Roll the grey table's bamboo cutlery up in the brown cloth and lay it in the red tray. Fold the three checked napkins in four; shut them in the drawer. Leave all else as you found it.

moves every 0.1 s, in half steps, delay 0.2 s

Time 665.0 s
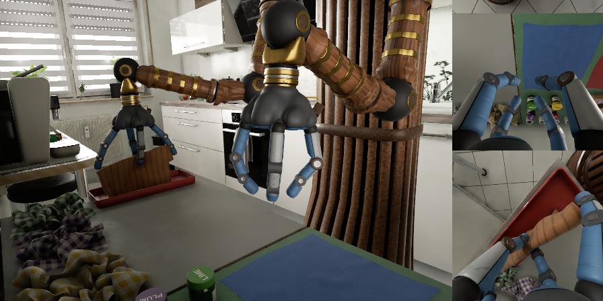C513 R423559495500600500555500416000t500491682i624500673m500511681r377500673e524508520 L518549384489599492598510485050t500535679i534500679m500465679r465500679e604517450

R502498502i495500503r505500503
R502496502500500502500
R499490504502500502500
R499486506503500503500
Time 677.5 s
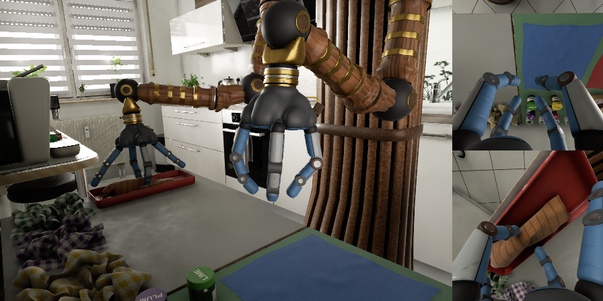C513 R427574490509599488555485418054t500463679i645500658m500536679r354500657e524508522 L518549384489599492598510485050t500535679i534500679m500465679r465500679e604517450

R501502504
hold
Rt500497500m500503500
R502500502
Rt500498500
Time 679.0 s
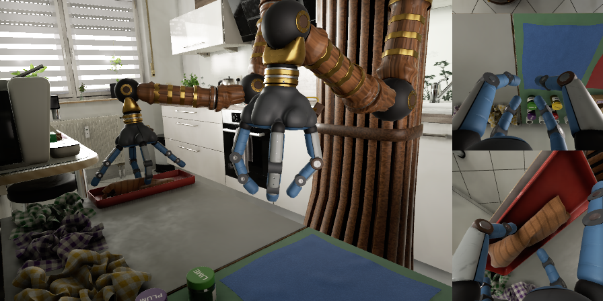C513 R427573490509599488555485418069t500455679i645500658m500544679r354500657e524508522 L518549384489599492598510485050t500535679i534500679m500465679r465500679e604517450

R500466502503504503500
R502458502503508505500
R504456501503510505500
R508454493503516505500e501488474
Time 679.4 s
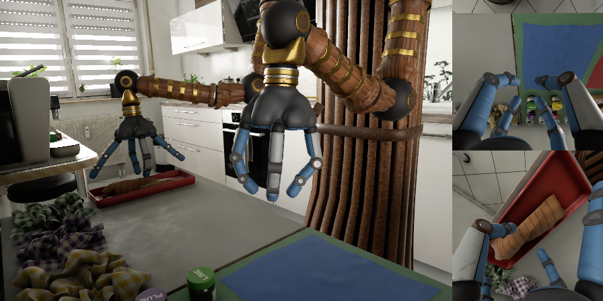C513 R427565490506599491553489416070t500455679i645500658m500544679r354500657e525508521 L518549384489599492598510485050t500535679i534500679m500465679r465500679e604517450

R511452486503522507500e510490471
R515454479502524509500e512492474
R518458475502524509500e514492474
R516464473500524508500
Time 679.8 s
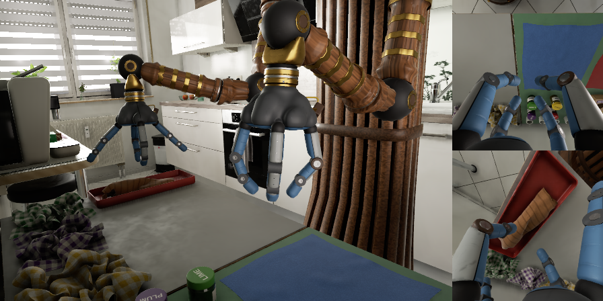C513 R428555488499600492541493409070t500455679i645500658m500544679r354500657e528508520 L518549384489599492598510485050t500535679i534500679m500465679r465500679e604517450

R516470473500524508500
R516476473497524505500
R516480471493524503500
R514484470493524503500
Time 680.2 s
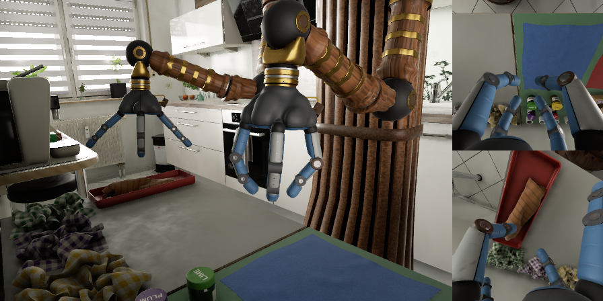C513 R431547481491599493524496403070t500455679i645500658m500544679r354500657e533509518 L518549384489599492598510485050t500535679i534500679m500465679r465500679e604517450

R515484468493524503500
R515486466493524503500
R515490466493524503500
R515494468494522501500e511486468
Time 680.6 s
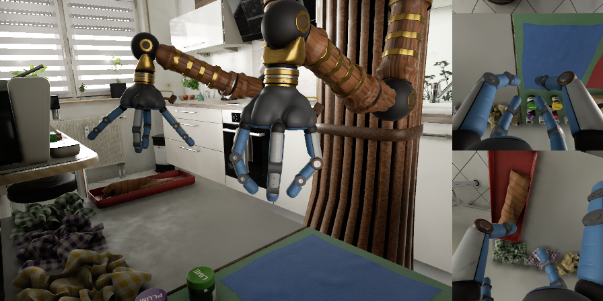C513 R434543473487599490505491401070t500455679i645500658m500544679r354500657e537508515 L518549384489599492598510485050t500535679i534500679m500465679r465500679e604517450

R514496472494518501500e509484467
R511498478496512501500
R507500487496508501500
R503502495
